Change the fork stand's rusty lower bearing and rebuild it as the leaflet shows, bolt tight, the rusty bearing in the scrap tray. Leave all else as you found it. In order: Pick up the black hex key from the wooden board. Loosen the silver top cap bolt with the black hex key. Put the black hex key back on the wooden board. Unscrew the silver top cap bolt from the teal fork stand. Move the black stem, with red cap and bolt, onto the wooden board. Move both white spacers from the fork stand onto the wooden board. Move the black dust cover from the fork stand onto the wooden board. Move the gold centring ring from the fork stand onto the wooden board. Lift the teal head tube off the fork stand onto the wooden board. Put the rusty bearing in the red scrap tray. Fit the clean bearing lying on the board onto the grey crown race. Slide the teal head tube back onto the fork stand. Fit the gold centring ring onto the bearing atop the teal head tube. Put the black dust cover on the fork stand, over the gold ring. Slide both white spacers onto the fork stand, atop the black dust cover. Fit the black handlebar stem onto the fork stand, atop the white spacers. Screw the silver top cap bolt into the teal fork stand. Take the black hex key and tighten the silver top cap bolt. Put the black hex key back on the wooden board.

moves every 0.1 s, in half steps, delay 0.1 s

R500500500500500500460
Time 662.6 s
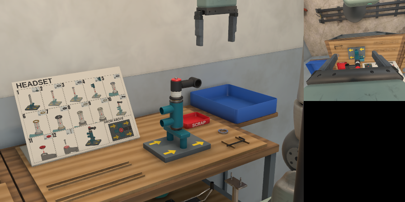C517 R547538512500600500415500447110e588491432

R504510505500494500460
R508526514499482498460
R514550527499466496460
R522574540498452494472
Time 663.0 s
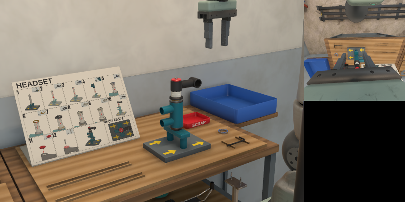C517 R548542514501600500421501439037e588491433

R527590549498440492500
R530598554500434492500
R531604556500430492500
R531606558500430492500
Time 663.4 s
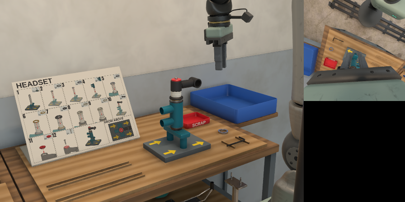C517 R554563525507600500457503410024e583492440

R529604558500430492500
R529604556500432492500
R528606554500434492500
R527610550500438492500
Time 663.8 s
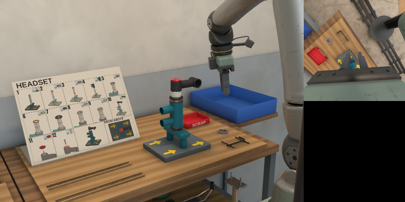C517 R561586537512599504508503400024e576494452

R523612545500446494500
R517614539501454496500
R513610530501466496500
R507602519501478498500
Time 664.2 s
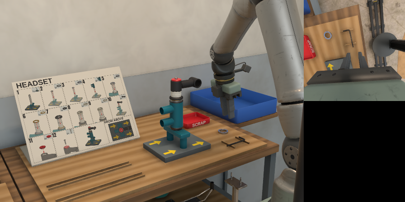C517 R566611547515599508545500411024e570500467

R505580511500488500500
R502552506500494500500
R499526502
hold
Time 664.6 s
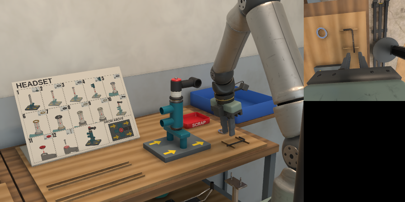C517 R567626549515599508553499415024e567506478

R500502500
R500500500
hold
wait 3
R500518500
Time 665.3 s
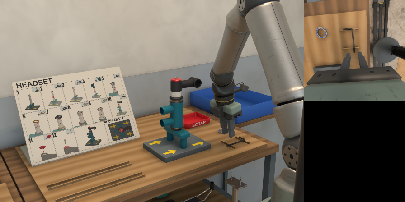C517 R566627549515598509553500415024e567507478

R502538501
R501546502
R500544500
R500534500
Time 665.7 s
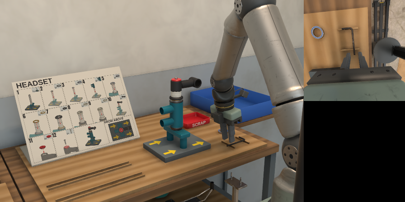C517 R567633549515598509553500415024e565510482

R500522500
R500510500
hold
hold
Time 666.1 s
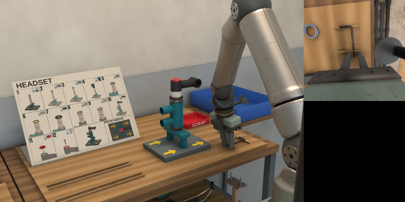C517 R567639549515598509553500415024e564512486

hold
R500500500502500499476
hold
hold
hold
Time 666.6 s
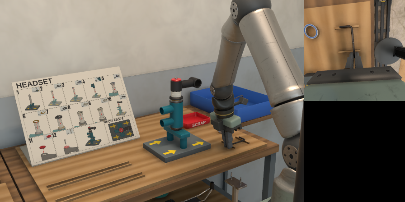C517 R567639549515598510553500415004e564512485

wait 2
R500478500
R499450498
R498418494e511464451
R493396492499498496500
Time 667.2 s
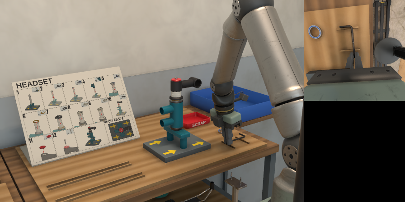C517 R567634549515598510553500415004e565509482

R483384486497494490500
R475382480496490487500
R462384476495488483500
R452390470493484477500
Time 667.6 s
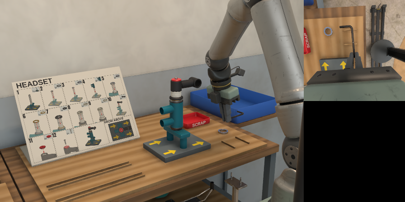C517 R563609546520598509556496418004e568501467

R442398465492480473500
R435404461492480471500
R430406458492478467500
R428410460492478467500
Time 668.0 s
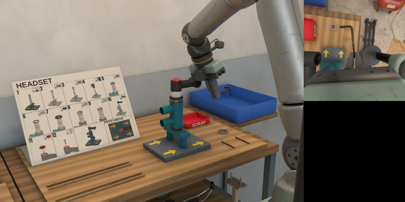C517 R551586538536593509565481426004e567497458

R436422464494480471500
R446438472493484477500
R463458481496488485500
R481478491497494490500
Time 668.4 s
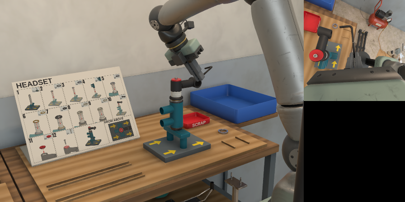C517 R537568530554584511569464438004e561498455

R493492496
hold
hold
hold
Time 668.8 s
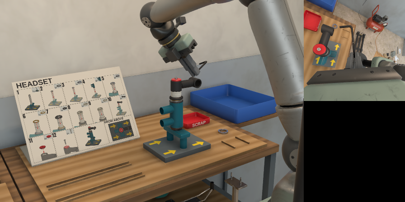C517 R535565529557581512569460440004e560498455

hold
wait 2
R501498502497488484500
R501494504492474465500
R499492504486460444500
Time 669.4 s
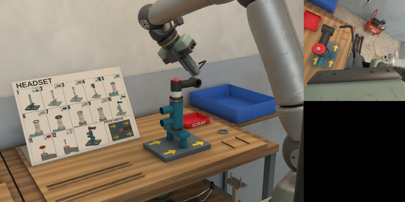C517 R535565529563577514570453445004e559499456

R502490508483448428500
R498488509482440418500
R493488510482438416500
R489490512481440420500
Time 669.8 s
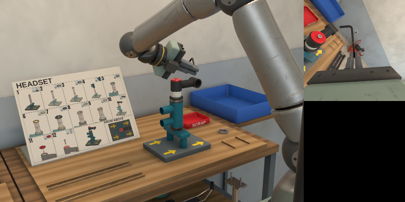C517 R535562531585537538547414479004e550503457

R487496512483446426500
R490504509488460445500
R492510507492476467500
R497506503496488485500
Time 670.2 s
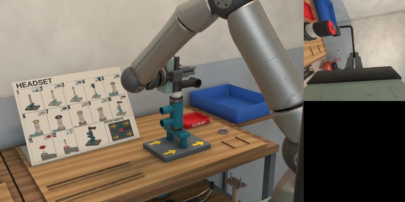C517 R532562533576503565504400499004e546504455

hold
hold
R500500500
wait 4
R500506500
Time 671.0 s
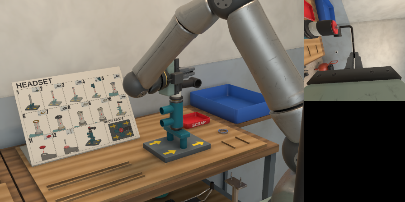C517 R532563533574501567500400501004e545504455

R500510500
R500510500
R502506499
R501504498
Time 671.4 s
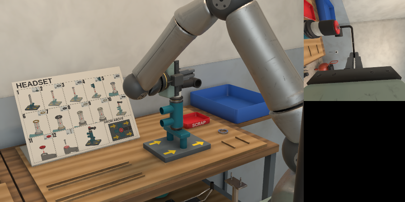C517 R532564533574500567500400500004e544505455

R501502498
hold
R500502500
hold
hold
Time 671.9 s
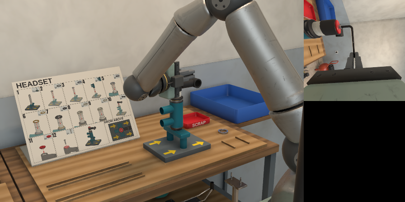C517 R532565533574500567500400500004e544505455

R506502505499490498500
R511502509499480498500
R514502513498476501500
R514502513498476501500
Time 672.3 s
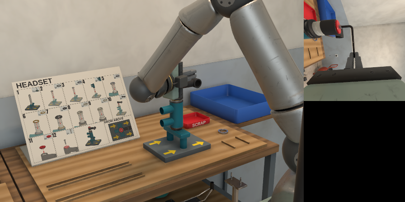C517 R534565535567500574500400500004e547503454

R512502513498474499500
R515502516499476498500
R518502520500476500500
R517502524498476501500
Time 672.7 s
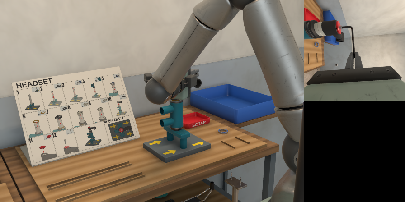C517 R536565537551499586500400499004e554499450

R517502524498478501500
R515502523498478501500
R513502523499478498500
R513502523499478498500
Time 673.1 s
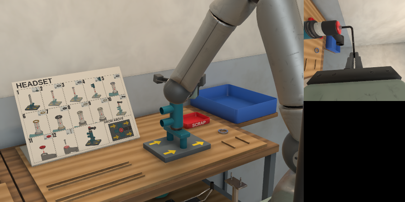C517 R538565540534500594500400500004e562496448

R511502524498478501500
R509502524498478501500
R507502523499478498500
R504502522499478498500
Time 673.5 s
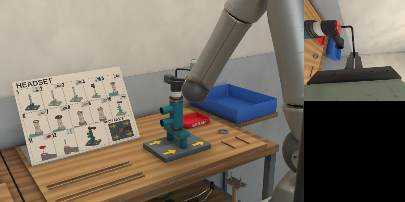C517 R540565545516500599500400500004e568494446

R504502520499476498500
R503502518499478498500
R501502510499488498500
hold
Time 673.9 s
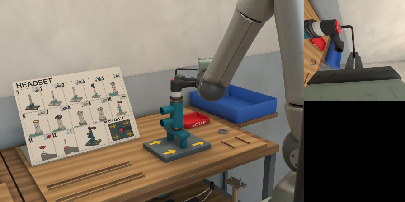C517 R541565549498500600500400500004e573493445

hold
R498498494501508498500
R497496488503516495500
R497494490501512496500
